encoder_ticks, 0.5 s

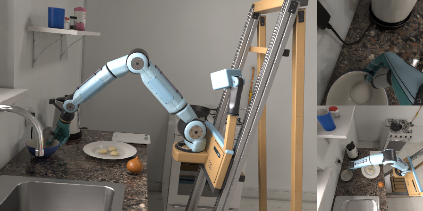R joints -10 38 -14 97 -4 26 114, 914 -65 46, 48 43 -77, -7 -85 -52, 0, tips 16 41 124, 24 55 125, 4 54 125, -13 50 122, -27 52 109. Torso joints 630. Camera 487 1487 600, -6 -98 -20, -99 4 9
1930,2482,1893,3149,2001,2342,3347,0,16,41,124,24,55,125,4,54,125,-13,50,122,-27,52,109,630

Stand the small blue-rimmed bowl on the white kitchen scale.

1935,2447,1895,3141,2001,2384,3329,0,20,73,106,19,37,116,5,42,120,-12,43,119,-27,52,109,630
